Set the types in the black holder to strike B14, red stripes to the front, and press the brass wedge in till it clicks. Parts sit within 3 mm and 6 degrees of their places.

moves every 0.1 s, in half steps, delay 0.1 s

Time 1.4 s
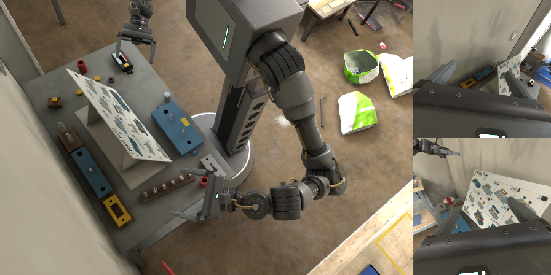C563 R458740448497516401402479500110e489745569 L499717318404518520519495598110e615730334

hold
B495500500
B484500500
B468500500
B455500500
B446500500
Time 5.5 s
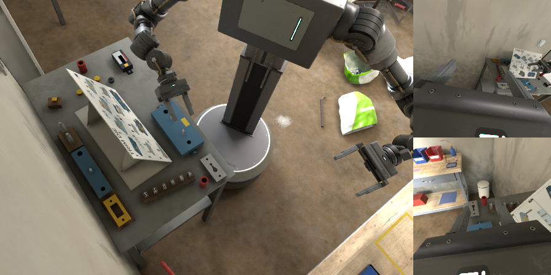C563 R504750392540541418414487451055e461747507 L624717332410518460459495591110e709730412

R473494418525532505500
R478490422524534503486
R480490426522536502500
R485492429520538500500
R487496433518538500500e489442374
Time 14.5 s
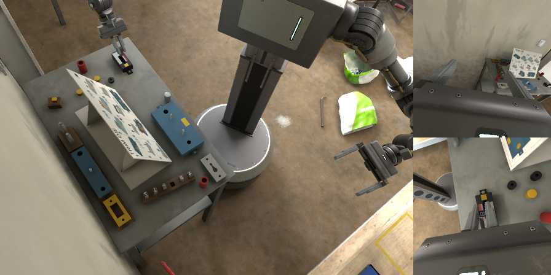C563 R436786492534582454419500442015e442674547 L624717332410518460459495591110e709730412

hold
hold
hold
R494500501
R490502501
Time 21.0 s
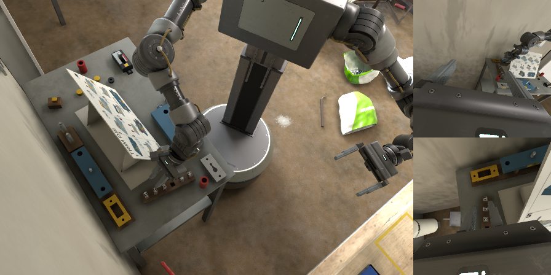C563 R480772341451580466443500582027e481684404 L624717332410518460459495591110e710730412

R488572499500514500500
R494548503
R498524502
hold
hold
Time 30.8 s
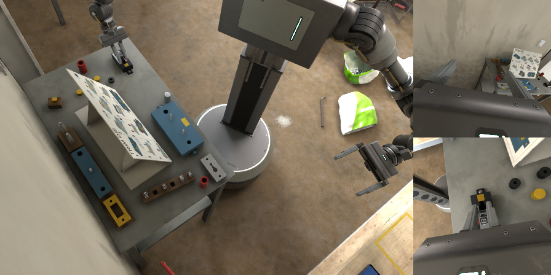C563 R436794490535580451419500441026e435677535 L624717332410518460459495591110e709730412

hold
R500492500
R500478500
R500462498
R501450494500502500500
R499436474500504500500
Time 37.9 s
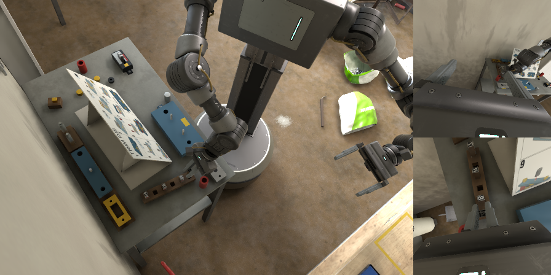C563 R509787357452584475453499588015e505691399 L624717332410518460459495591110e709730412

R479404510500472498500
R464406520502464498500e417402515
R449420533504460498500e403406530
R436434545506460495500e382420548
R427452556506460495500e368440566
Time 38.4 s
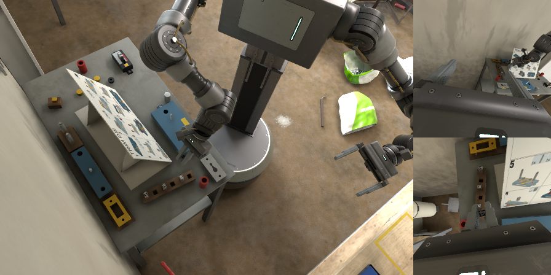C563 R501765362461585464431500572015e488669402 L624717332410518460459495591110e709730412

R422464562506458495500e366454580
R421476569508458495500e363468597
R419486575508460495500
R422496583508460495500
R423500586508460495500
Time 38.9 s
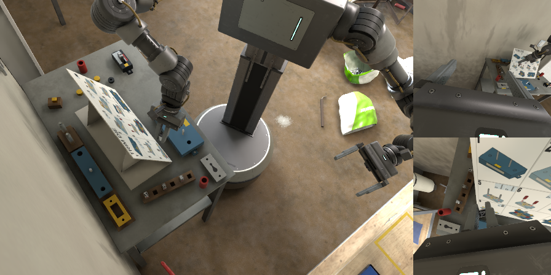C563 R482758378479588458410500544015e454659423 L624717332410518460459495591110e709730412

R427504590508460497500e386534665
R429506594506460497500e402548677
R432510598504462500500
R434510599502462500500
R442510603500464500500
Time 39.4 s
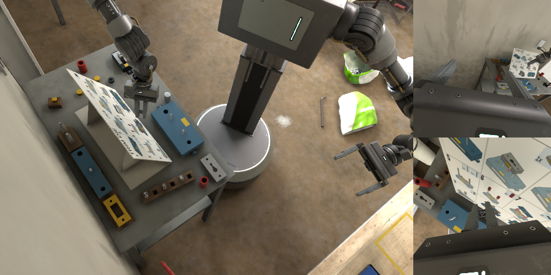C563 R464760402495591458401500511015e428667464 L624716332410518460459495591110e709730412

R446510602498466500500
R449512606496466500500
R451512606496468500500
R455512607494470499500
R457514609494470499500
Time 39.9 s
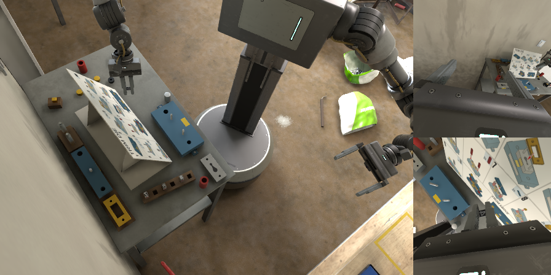C563 R451762428508589456402500482015e426674508 L624717332410518460459495591110e709730412

R461514611492472499500
R465514610492472499500
R469516612492474497500
R472518614494474497500
R474520615494476497500
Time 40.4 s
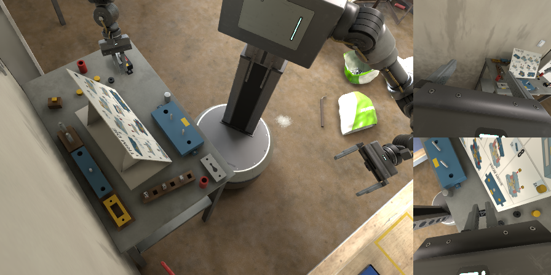C563 R443766456521586453409500459015e438679541 L624717332410518460459495591110e709730412

R480526613496476498500
R486538612498478498500e530496539
R490548602500480500500e516500522
R494560575500486500500
R497568545e477494476
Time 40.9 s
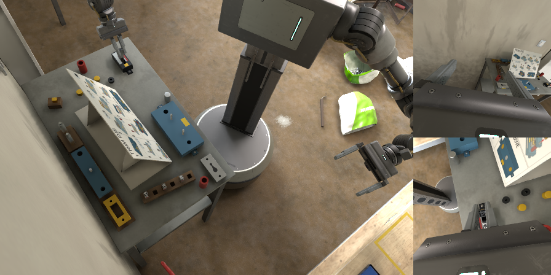C563 R439775484531584455418500443015e448678554 L624716332410518460459495591110e709730412

R500564518e466492461
R501550506e470494463
R500526500e486498479
Re493500493
hold
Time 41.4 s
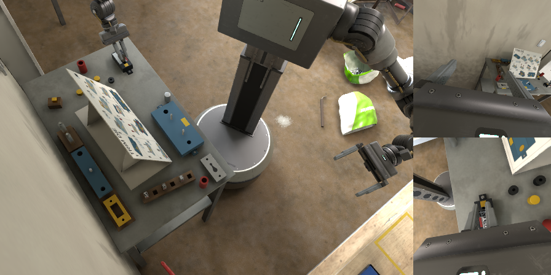C563 R438787487532584456419500442015e443677547 L624717332410519460459495591110e709730412

hold
hold
R500500498
hold
R502500496
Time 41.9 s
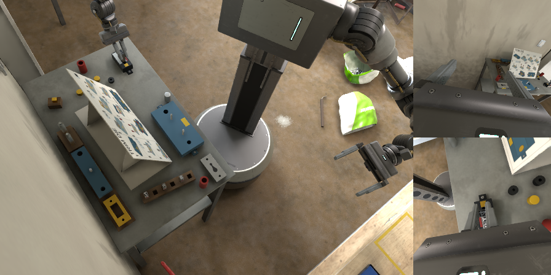C563 R438787487532584456419500442015e442677547 L624717332410518460459495591110e710730412

hold
hold
hold
R498500502
R496502504500498500500
R497504506e493494491
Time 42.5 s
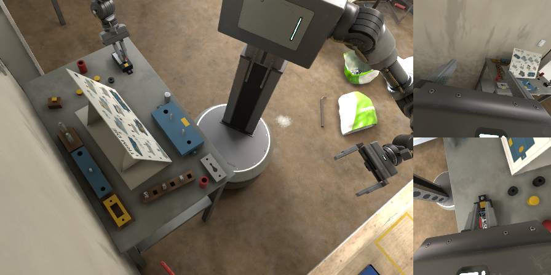C563 R438787487532584456419500442015e442677547 L624717332410518460459495591110e710730412

R498506504e491492487
R500506500e493494489
R500508500e493496489
R498506500e493496489
R498504500e491496489
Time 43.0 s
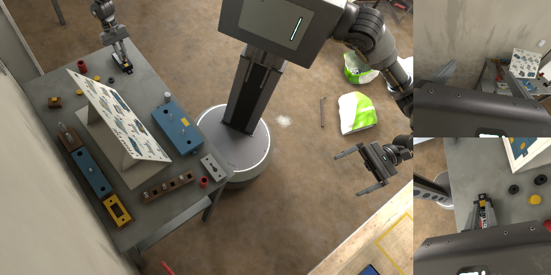C563 R438789487532584456419500441015e440676544 L624717332410518460459495591110e709730412

R498508498
R500514500
R500516500
R500518500
R500518500e486502479
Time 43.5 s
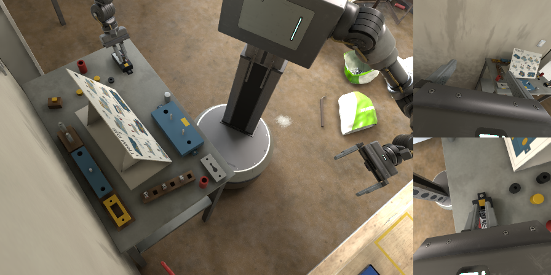C563 R438792487532584456419500441015e438676541 L624717332410518460459495591110e709730412

R500514500e488502479
R500508500
hold
hold
hold
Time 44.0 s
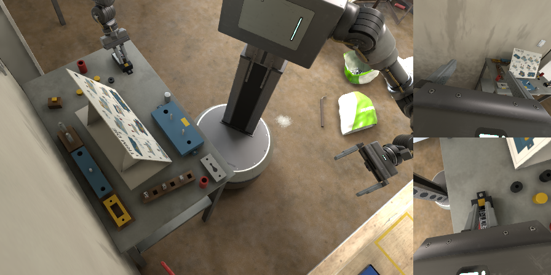C563 R438794487532584456419500441015e436677537 L624717332410518460459495591110e709730412

hold
R500502500500500500512
hold
hold
hold
R500492500
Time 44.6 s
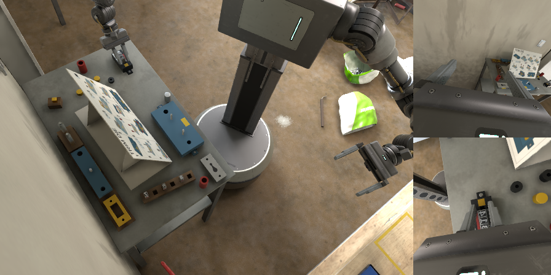C563 R438795487532584456419500441027e436677537 L624717332410518460459495591110e709730412

R500478500
R498462500500502500500e515476525 Le500500500
R494448501500506500500
R484444498502514502500
R471452495504526502500
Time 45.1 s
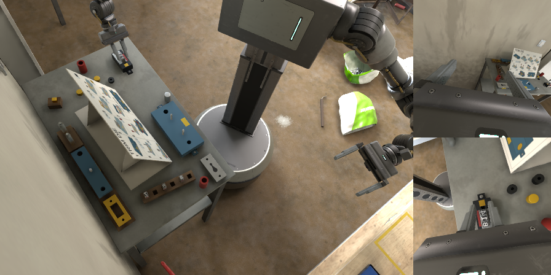C563 R437786487531584455418500443027e439673542 L624717332410518460459495591110e709730412

R459462490504534504500
R450470487504538504500
R446474485504540502500
R444480484506542501500
R442484480506542501500
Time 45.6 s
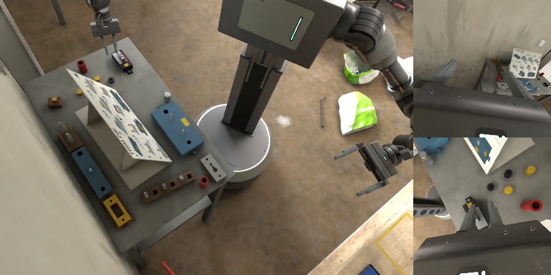C563 R426778485515587452404500471027e444669549 L624717332410518460459495591110e709730412

R441486478504542502500
R441488476504540502500e495510494
R441490474506540501500e493516493
R441492470506540499500e486514483
R443494470506542499500
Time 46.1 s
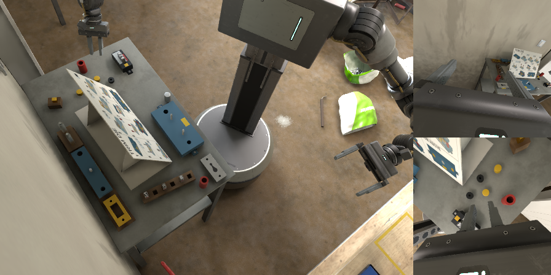C563 R411775479497589454400500507027e443671548 L624717332410518460459495591110e709730412

R444496468506542499500
R446496463508540499500
R448498463508540497500
R450500461508540497500
R449502459508540497500
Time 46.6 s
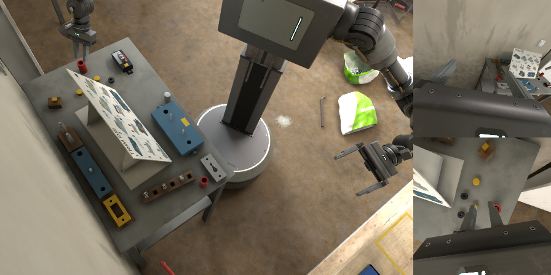C563 R397774471484592463409501541027e438674540 L624717332410518460459495591110e709730412

R453504457510540497500
R455504454510540495500
R459506452509540493500
R459506450509540493500
R463510450509540491500
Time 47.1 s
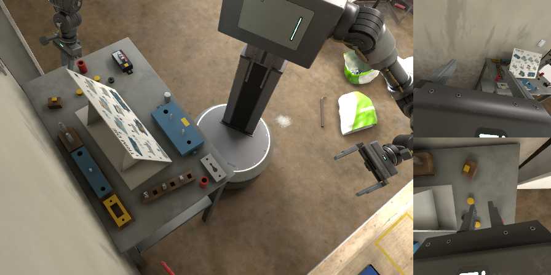C563 R386775459478595477429500570027e430678523 L624717332410518460459495591110e709730412

R467512449507540491500
R471514449507540491500
R472516447507540491500
R474518444507538489500e496516386
R478522446505538489500
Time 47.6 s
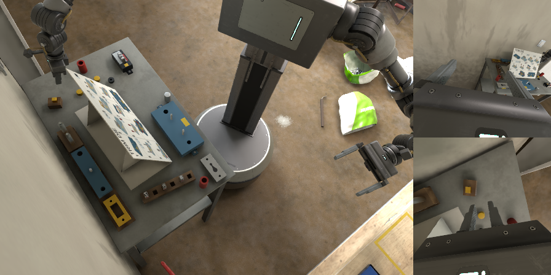C563 R378778446481598490457501590027e425683499 L624717332410518460459495591110e709730412

R480524448503536492500
R489532457503530494500
R494538466502520496500
R496532480500510500500
R497518492
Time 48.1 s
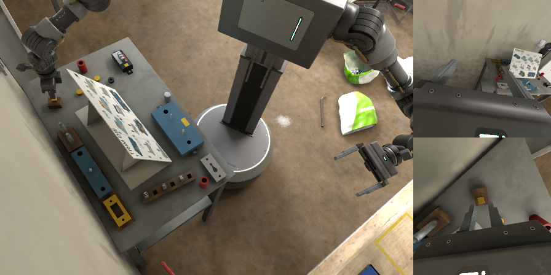C563 R374786435486599497481500598027e427690473 L624717332410518460459495591110e709730412

hold
R500498502500500500500
hold
R500500500
R500502500
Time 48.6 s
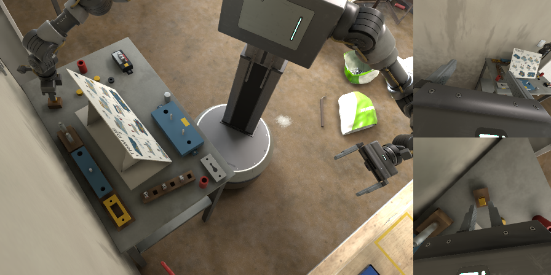C563 R374787435485599497482501598027e428692471 L624717332410518460459495591110e709730412

R502512502502502500500
R504522502
R504532502
R502536500500502500500
R502532500
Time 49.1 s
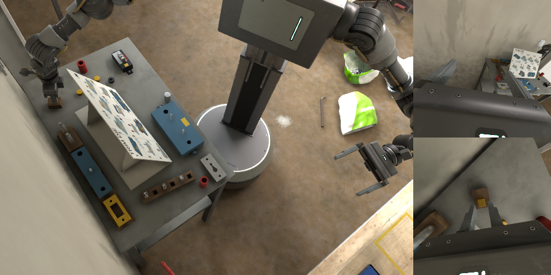C563 R375792435486599498483500598027e429695469 L624717332410518460459495591110e709730412

R500520500
R500510500
hold
hold
R500500500500500500473
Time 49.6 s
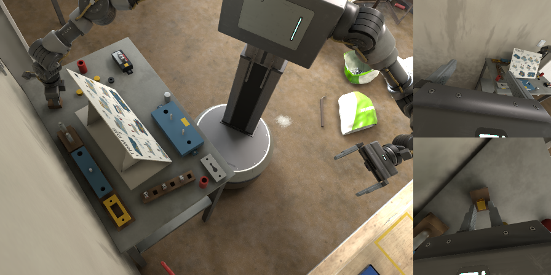C563 R375796435486599498483500599027e431699466 L624717332410518460459495591110e709730412

hold
hold
hold
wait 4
R500498504
hold
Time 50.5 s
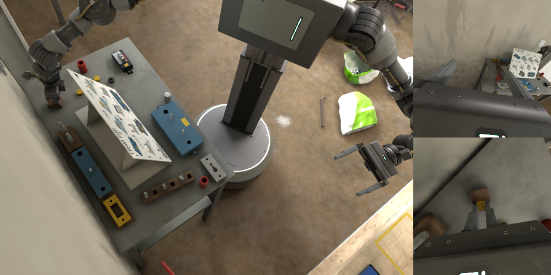C563 R375796435486599498483500599015e431699466 L624717332410518460459495591110e709730412

hold
hold
hold
R500488498
R500476500
R500464500
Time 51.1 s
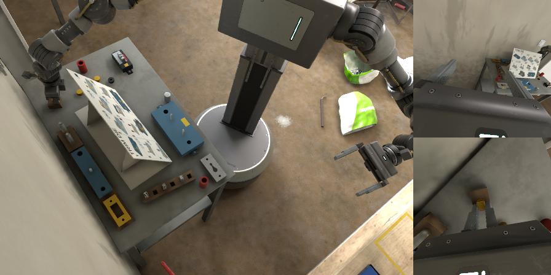C563 R375796435486599498483500599015e430698467 L624717332410518460459495591110e709730412

R502456504
R506438515500508500500
R511424531500518500500
R522424556500530500500
R535434581500538500500
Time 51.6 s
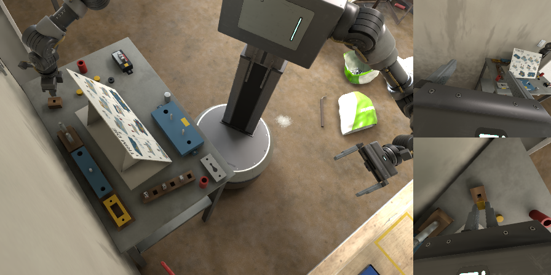C563 R376782438485599499489500599015e426688477 L624717332410518460459495591110e709730412

R548450596500540498500
R559462598500542498500
R568476595500542498500
R576484591500542498500
R585492586500542498500
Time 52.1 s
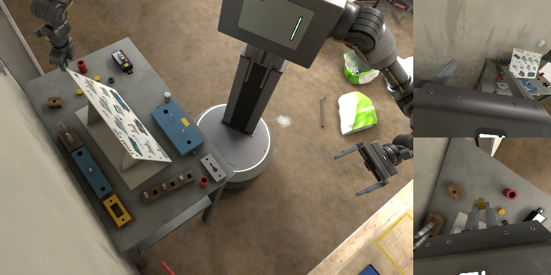C563 R388770460485599503523500597015e426680506 L624716332410518460459495591110e709730412

R593496579500542498500
R600502570500542498500
R605508563500542498500
R608516553502540498500
R613522543502540498500
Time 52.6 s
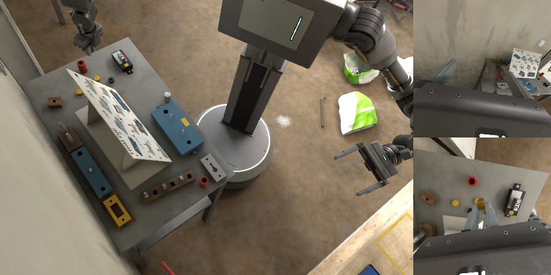C563 R411769478487599508556501583015e431676527 L624716332410518460459495591110e709730412

R614534528500540498500
R607544519500538498500
R582558512500530498500
R553564505500518498500
R524562500500508498500
